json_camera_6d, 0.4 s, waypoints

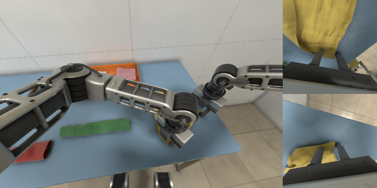R 263 78 505, -1 65 76, 59 62 -52, 43. L 100 171 423, -2 66 76, 59 62 -52, 43. Base. Head 0 49. Camera 443, 0 -66 -75
{"right": {"position": [0.263, 0.078, 0.505], "rotation": [0.808, -0.441, 0.390, 0.589, 0.619, -0.521], "gripper": 0.043}, "left": {"position": [0.100, 0.171, 0.423], "rotation": [0.808, -0.437, 0.396, 0.590, 0.616, -0.522], "gripper": 0.043}, "base": [0.000, 0.000, 0.000], "head": [0.000, 0.849]}

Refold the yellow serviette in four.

{"right": {"position": [0.263, 0.079, 0.507], "rotation": [0.804, -0.443, 0.397, 0.595, 0.619, -0.513], "gripper": 0.039}, "left": {"position": [0.099, 0.170, 0.426], "rotation": [0.808, -0.440, 0.392, 0.589, 0.619, -0.520], "gripper": 0.039}, "base": [0.000, 0.000, 0.000], "head": [-0.001, 0.850]}
